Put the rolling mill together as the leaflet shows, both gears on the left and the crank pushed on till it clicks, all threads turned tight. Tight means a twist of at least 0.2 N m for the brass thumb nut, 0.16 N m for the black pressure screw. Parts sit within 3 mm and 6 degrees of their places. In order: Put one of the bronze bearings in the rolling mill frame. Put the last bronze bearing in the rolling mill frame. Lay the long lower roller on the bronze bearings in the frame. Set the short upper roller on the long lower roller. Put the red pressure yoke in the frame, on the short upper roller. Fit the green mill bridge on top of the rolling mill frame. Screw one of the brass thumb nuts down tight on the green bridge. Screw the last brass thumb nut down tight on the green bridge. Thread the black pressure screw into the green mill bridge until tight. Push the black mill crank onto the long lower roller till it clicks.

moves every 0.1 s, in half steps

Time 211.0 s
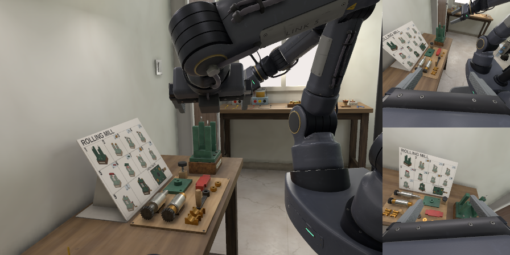C512 R533529531419551528514471595110e602469446 L512524398511547588599498489110e580471344

R503500500 L503498500
B499496496
B497486487
B493472474
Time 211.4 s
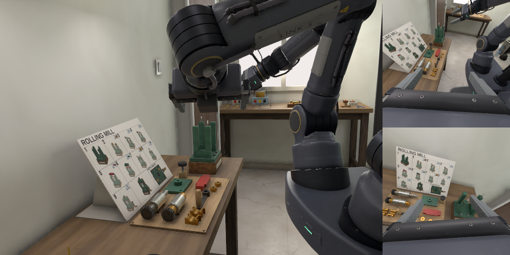C512 R536529536419551530517470594110e602469449 L512524403513547588599498486110e580471347

B489459462
L504498510 B486449452
B484443447
B484441445
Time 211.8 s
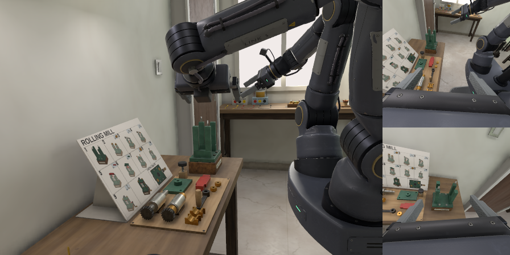C512 R559529569424551541530471591110e610469470 L516524441526547584596498472110e575471373

R501498498 B484442445
B486449451
B488458460
R500496493 B492469470
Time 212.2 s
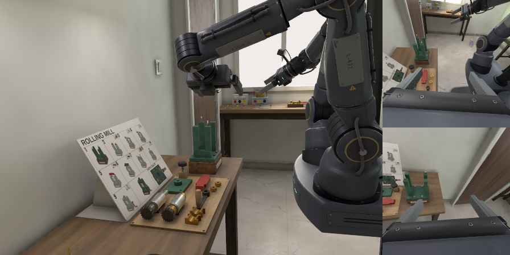C512 R584530596431551551542471586110e623469492 L525524476537547580591498459110e573471401

B496483483
hold
hold
hold
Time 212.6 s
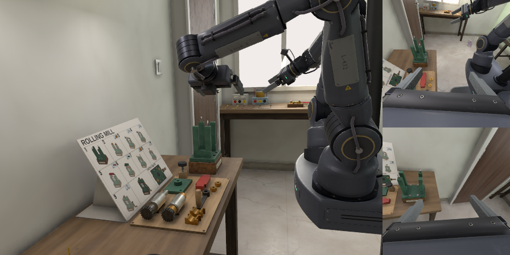C512 R587529598432551552544471585110e625470496 L525524479538547579591498458110e573471407

hold
hold
hold
hold
hold
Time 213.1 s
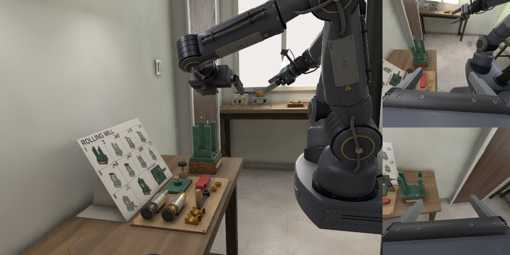C512 R588529599432551553544471585110e625469496 L526524479539547579590498457110e573471407

Re523500500
Re549502499
Re560504500
Re559504502
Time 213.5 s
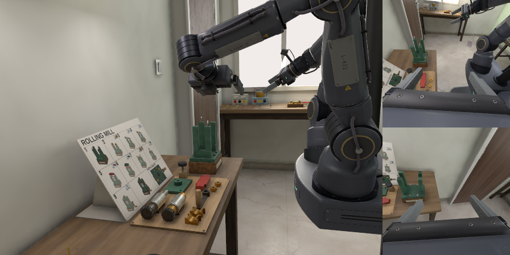C512 R588529599432551552544471585110e634470496 L526524479539547579590498457110e573471407

Re557506506
Re557508506
Re553510508
Re549510508
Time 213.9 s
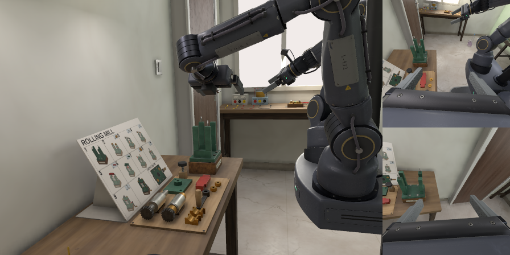C512 R588529599432551552544471585110e646471497 L526524479539547579590498457110e573471407

R494502490500500500460e548514505 L501498491
R480512472499496502460e541514497 L498498468
R462520450501492503460 L494500443
R445528428501488503500 L490500418
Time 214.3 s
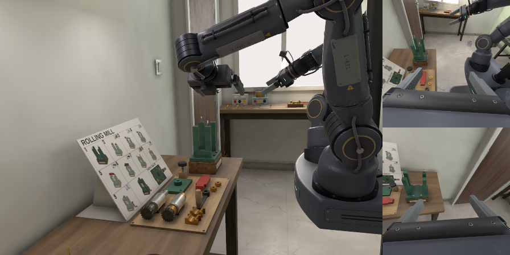C512 R583532593430550550542471586101e655474497 L525524473538547579590498457110e574471406

R437534414499484502460 L488500402
R438536412498480499460 L489500401
R438538412499476497465 L489498401
R438538412500472496500 L490498403
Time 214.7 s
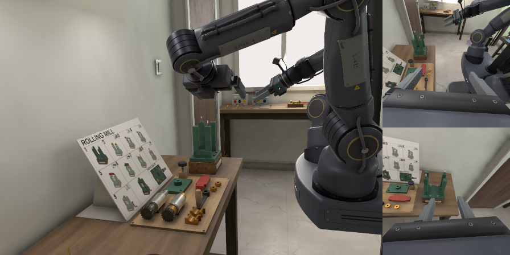C512 R569540574424551540529471591044e662477499 L522523451538547580591498458110e574472403

R440538409500470493500 L491500402
R443538408501470491500 L489500401
R451534418501474491500 L489500412
R463526437500480493500 L493500438e483514481
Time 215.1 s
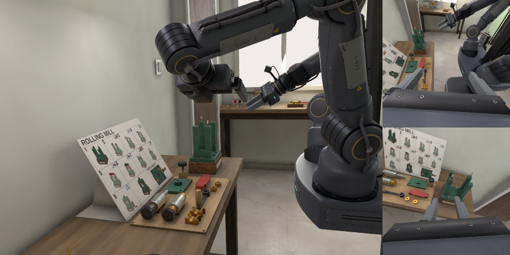C512 R557548555420555524507470595037e664474515 L519523431538547580591498458110e570474401

R472520453499484495500 L496500456e495518462
R478516459499486495500 L497500461e502524445
R477516456499486495500 L497500461e505530436
R467522441497484494500 L496500463e508534435
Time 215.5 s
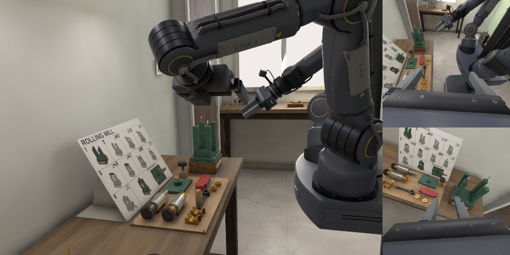C512 R551552545421559515496470595037e659471527 L518524421539547579590498457110e570479391

R457534419493480491500e419484622 L496498467e509536438
R451540406490480489500e385490632 L498496480e506526457
R452540404487482490500 L501496494e503512483
R455538406484486491500
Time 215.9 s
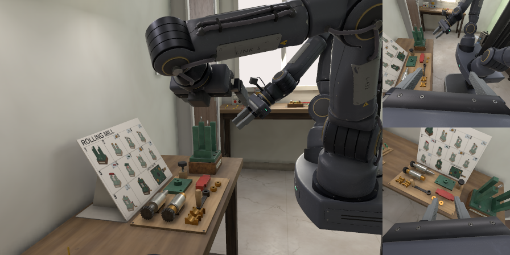C512 R540560526424565500481477595037e636469553 L517524416538547580591498458110e572484382

R459538404483490490500
R459540400481494489500
R462540403484498488500
R464540403484504488500
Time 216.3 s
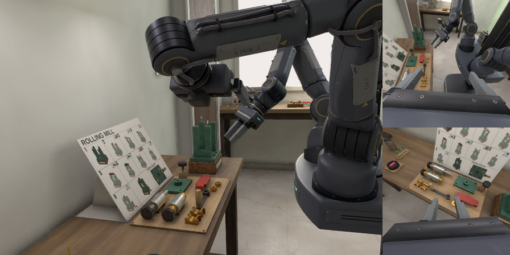C512 R531569505430571488475491596037e601477565 L517524416538547580591498458110e572484382

R466540404485508489500
R466540404488512488500
R466542408491516488500
R468542416494524487500
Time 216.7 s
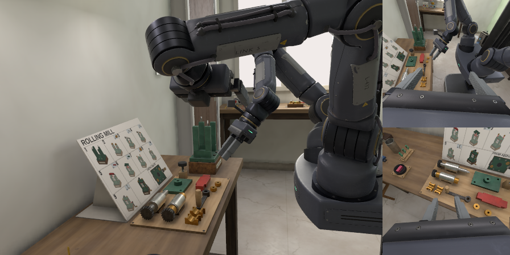C512 R523578484436576488483502599037e573489555 L517524416538547579590498458110e572484382

R471538432498532487500
R474534441501536487500
R477534449500536488500
R477536452500536488500
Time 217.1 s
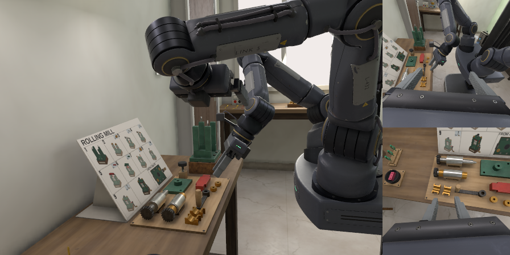C512 R517586471443582503509503600037e559497536 L517524416539547580590498457110e572484382

R475538455502534489500
R469548454503528490500
R462560454501520494500
R464556470499510497500e473560456
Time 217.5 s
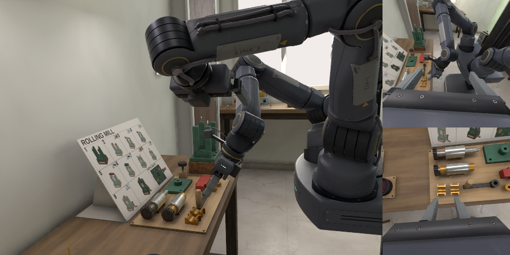C512 R509597460451586516530500595037e552509519 L517524416539547580590498457110e572484382

R475540488
R487520499
hold
hold
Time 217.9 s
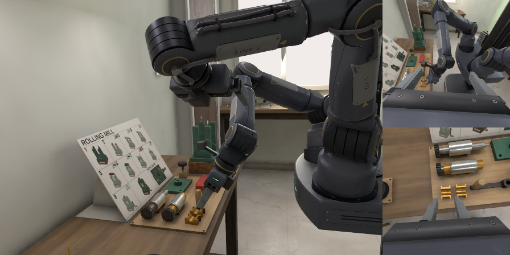C512 R506603459451586516531500595037e549515516 L518524416539547580590498457110e572484382

R502498501
hold
hold
R503498502 L503498502
R503496502 L505498503
R503496502
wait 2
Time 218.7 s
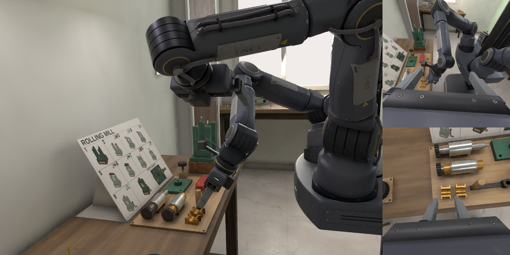C512 R506603459451586516531500595037e549514516 L518524417539547580590498457110e572484382

R494512503500502500500
R485526505500504500500
R480538507500504500500
R477542507500504500500
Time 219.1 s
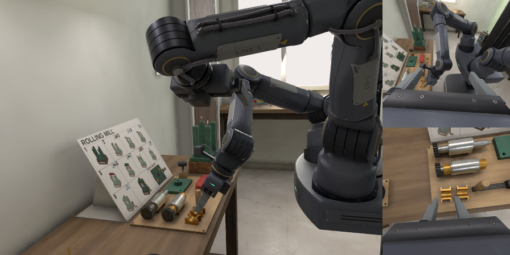C512 R503608459452586517533500594037e548518515 L518524417539547580590498457110e572484382

R479540508
R482536508
R486528508
R490518506
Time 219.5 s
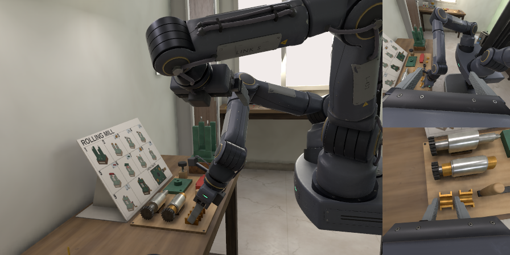C512 R498616461452586518534500594037e546524514 L518524417539547580590498457110e572484382

hold
hold
hold
hold
R502498501500500500491
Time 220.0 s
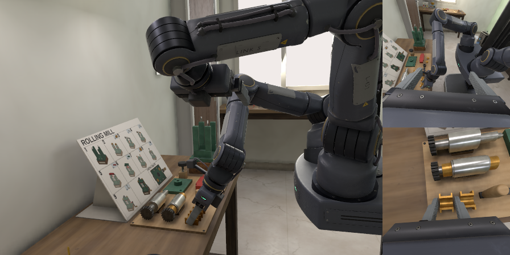C512 R497617461452586518534500594037e546525514 L518524417539547580590498457110e572484382

hold
hold
hold
hold
hold
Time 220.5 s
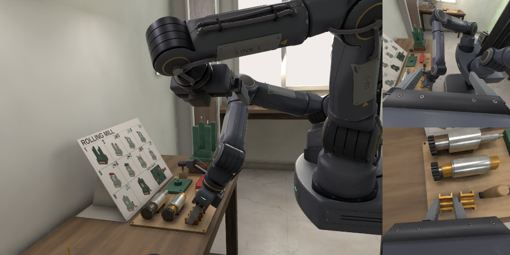C512 R497617461452586518534500594030e546525514 L518524417539547580590498457110e572484382

R503472502
R503442506
R503416523
R506404541
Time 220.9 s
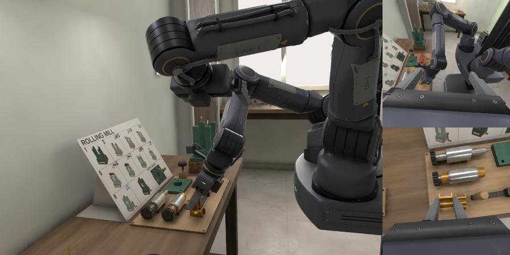C512 R498604464452586518534500594030e548518518 L518524416539547580590498457110e572484382

R511406560
R512414574
R512424586500498500500
R515432592e539452588
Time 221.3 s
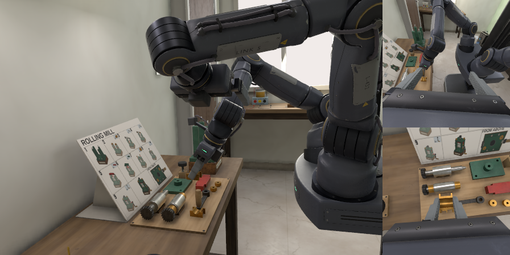C512 R500587481452586517533500594030e554504534 L518524417539547580590498457110e572484382

R515440597
R515446601 L503498502
R516452602
R518456603500498500500
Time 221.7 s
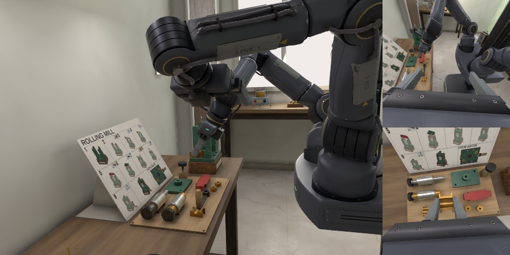C512 R503576502452586517533500594030e566495552 L518523417539547580590498457110e572484382

R515458604
R516460607
R516462607e576478561
R517464605502498501500e577482555
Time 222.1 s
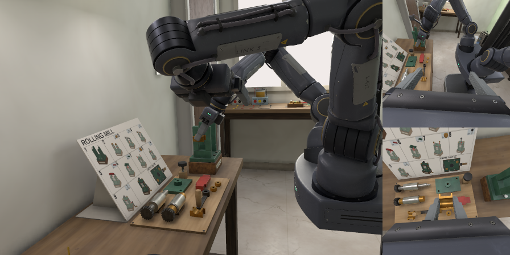C512 R506568525451586516532500595030e582488567 L518523417539547580590498457110e572484382

R518464608
R518464608
R516466607
R515468609500500500500
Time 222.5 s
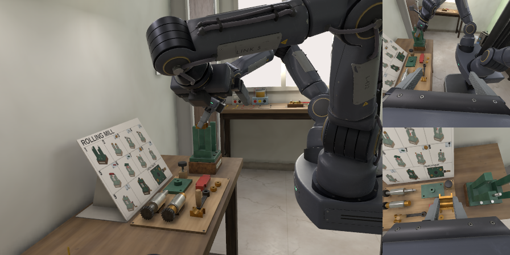C512 R509560548451586516531500595030e600484574 L518523417539547580590498457110e572484382

R517468610
R518470608500498500500
R518472611e553500517
R517476612
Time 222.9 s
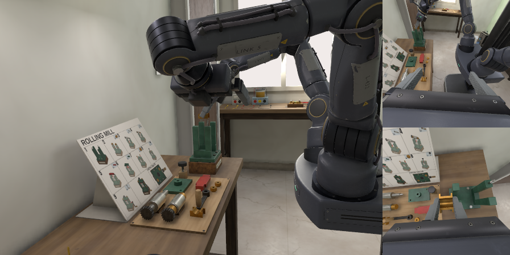C512 R513555571451586515530500595030e614482577 L518523417539547580590498457110e572484382

R517482612
R517488610
R516498607502498501500
R517508601
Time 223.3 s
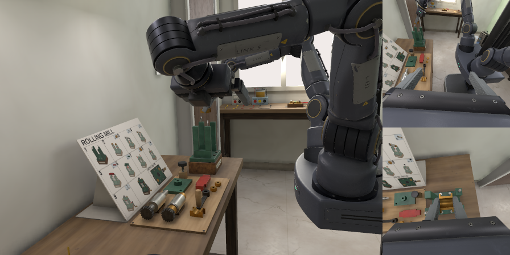C512 R516553595451586515529500596030e621484582 L518523417539547580590498457110e572484382

R511518572
R506522536
R504516514
hold
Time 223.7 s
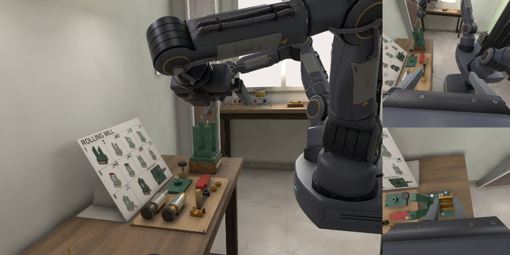C512 R517557603451586515529500596030e622488585 L518523417539547579590498457110e572484382

hold
hold
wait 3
R502498497
hold
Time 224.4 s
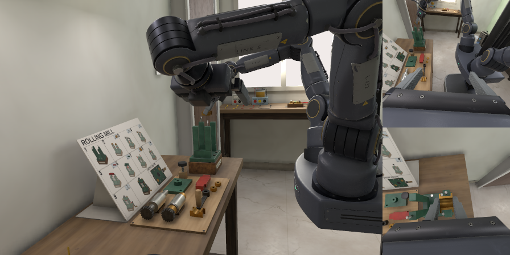C512 R517557602451586515529500596030e622488585 L518523417539547579590498457110e572484382

R503498499
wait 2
Re503516515
Re507528527
Re507534532
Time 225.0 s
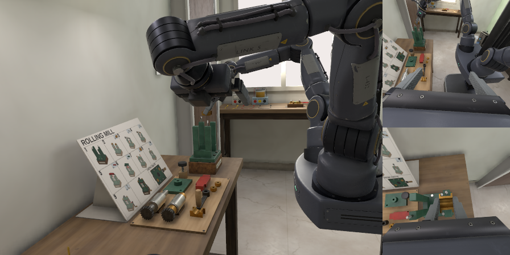C512 R517557602451586515529500596030e623490588 L518523417539547579590498457110e572484382

Re504534528
R502504501500498500500e501532526
R502516501498498499500
R502526501498498499500
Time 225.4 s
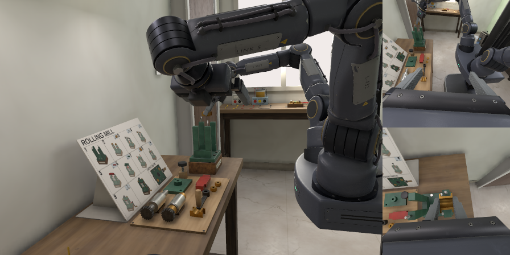C512 R517559603451586515529500596030e623496593 L518523417539547579590498457110e572484382

R503532499
R503530499
R503524499
R503524499
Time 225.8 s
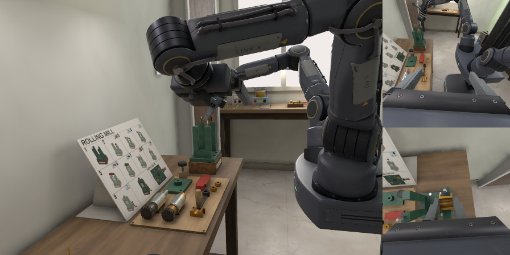C512 R517566603451586514528500596030e623499595 L518523417539547579590498457110e572484382

R501526498
R502528501503500506500
R502528501506500517500
R502526504510500527500
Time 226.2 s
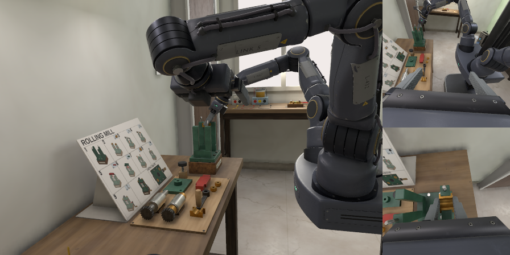C512 R517572603446583516528500596030e623500595 L518523417539547579590498457110e572484382

R502526504511502532500e520496498
R503526502510500534500e522514510
R504528500508498530500e526540527
R504524500507500527500e531566539
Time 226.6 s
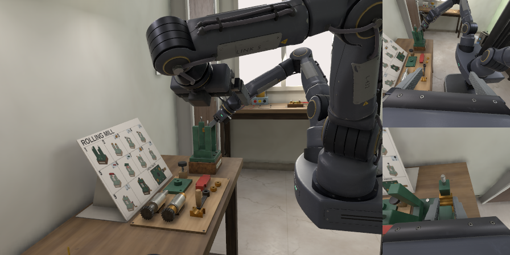C512 R517578603429567521528500596030e628503598 L518523417539547580590498457110e572484382

R503526499505500519500
R503534499502500508500
R502538501
R502540501
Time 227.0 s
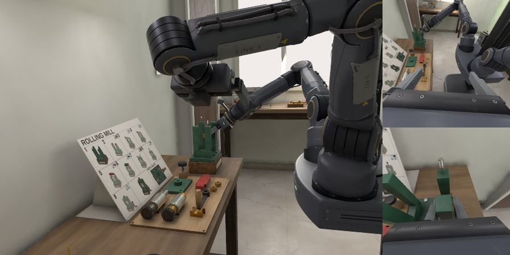C512 R517585603423560522528500596030e631516604 L518523417539547579590498457110e572484382

R502534501
R503526499
R503520499
R502516501
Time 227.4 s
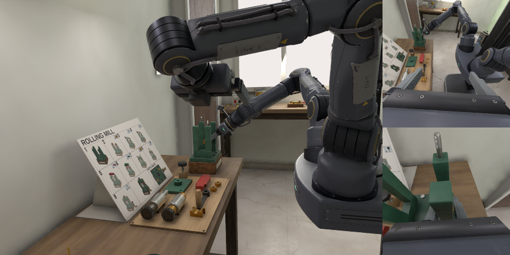C512 R517592603423560522528500596030e631524607 L518523417539547579590498457110e572484382

R502510501
hold
hold
R502498501500500500500
hold
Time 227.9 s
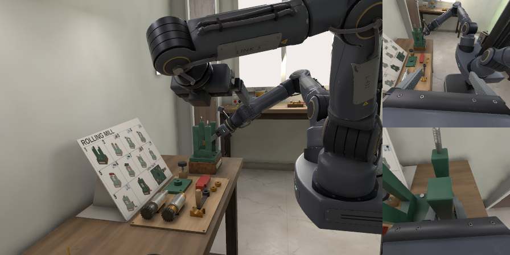C512 R517593603423560522528500596030e631525608 L518523417539547579590498457110e572484382

hold
hold
R503498499
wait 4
R502498501500500500513
hold
hold
hold
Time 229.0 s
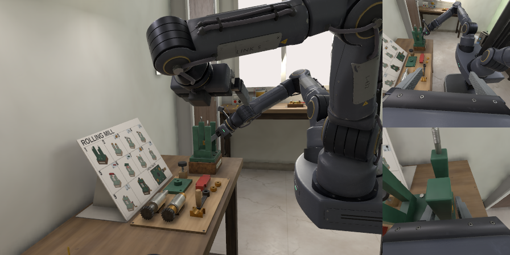C512 R517593603423560522528500596043e631525607 L518523417539547579590498457110e572484382

hold
hold
R509494496
R523486493
R539474488
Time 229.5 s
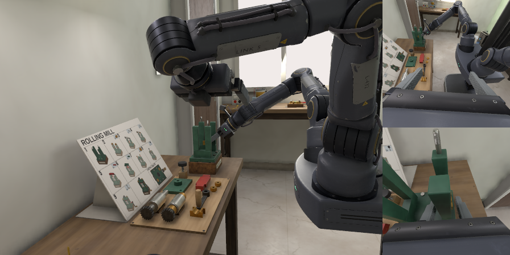C512 R520591602423560522528500596043e633523607 L518523417539547579590498457110e572484382

R551462484
R563450476500500500495
R568446463
R555456437498500496500
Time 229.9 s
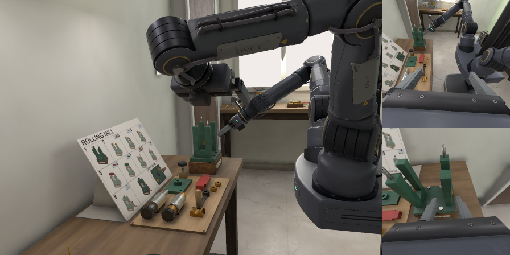C512 R533581596424561522528500596043e644510600 L518523417539547579590498457110e572484382

R528478412498502492500
R505496396498502492500
R494504392496500491500
R489508392496502491500e409508516
